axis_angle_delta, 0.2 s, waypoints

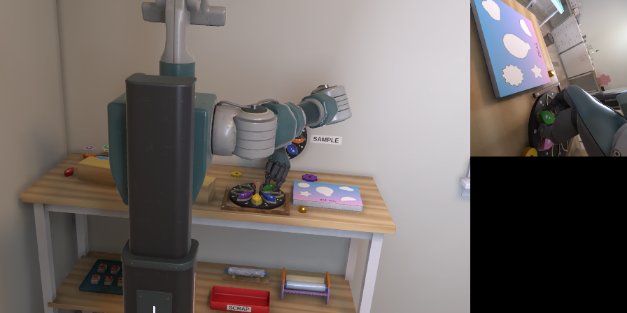R 488 -225 30, -17 29 -94, -87 -49 0, 18, tips 15 24 124, 15 71 126, 7 43 73, -10 40 66, -22 39 58. Base. Camera -934 -203 639, 94 7 -34, 9 -99 5

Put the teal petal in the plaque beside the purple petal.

position: 0.4 -0.4 0.7; gripper: 2.0; thumb: 0.0 -0.2 0.0; index: 0.0 0.1 -0.1; middle: 0.0 0.1 0.1; ring: 0.0 0.0 0.0; little: 0.0 0.0 0.1
base: 0.0 0.0 0.0
